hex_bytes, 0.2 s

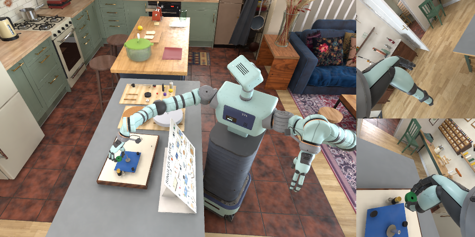R -302 917 692, -1 100 0, -79 -1 -62, 26, tips 14 19 104, 20 58 105, 5 58 105. L 432 699 443, 0 100 0, 36 0 93, 81, tips 13 10 103, 18 -89 104, 3 -90 105. Base. Camera 1089, 1 68 74, 100 -1 0

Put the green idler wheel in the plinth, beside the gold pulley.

83080380A8057FF7C7DC180080080080080080080080080080080C7FB800800800000800800800800800800800800800800800800
